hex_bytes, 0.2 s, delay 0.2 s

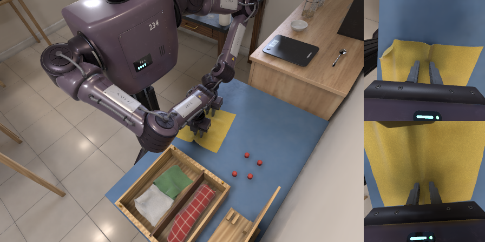R -14 887 569, 0 100 0, 88 0 -47, 21. L 51 888 689, 0 100 0, 88 0 -48, 22. Base. Camera 901, -8 80 59, 99 10 0

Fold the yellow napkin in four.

8018068007F5806800DD68008058018077FD7F5DBE800800800
